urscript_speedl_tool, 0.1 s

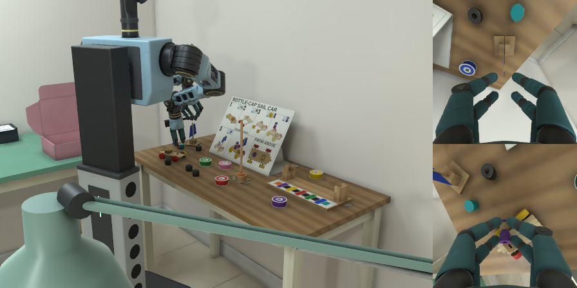R -184 641 2066, 6 96 26, 29 23 -93, 6, tips 18 -12 130, 19 10 130, -19 17 132, -19 -17 132. L -121 565 2254, 13 94 31, -92 0 39, 22, tips 19 19 131, 19 -19 131, -19 -19 131, -19 19 131. Base. Camera 719, 0 30 95, 100 0 0

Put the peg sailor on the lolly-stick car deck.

speedl(in_tool([0.018, 0.042, -0.055, 0.70, -0.13, -0.73]), a=5) # right
rq_move(226) # right
set_thumb([0.000, 0.000, 0.000]) # right
set_index([0.000, 0.000, 0.000]) # right
set_middle([0.000, -0.010, 0.003]) # right
set_ring([0.000, 0.017, 0.003]) # right
speedl(in_tool([0.000, -0.003, 0.000, 0.00, 0.00, 0.00]), a=5) # left
rq_move(204) # left
set_thumb([0.000, 0.000, 0.000]) # left
set_index([0.000, 0.000, 0.000]) # left
set_middle([0.000, 0.000, 0.000]) # left
set_ring([0.000, 0.000, 0.000]) # left
set_base([0.000, 0.000, 0.00])
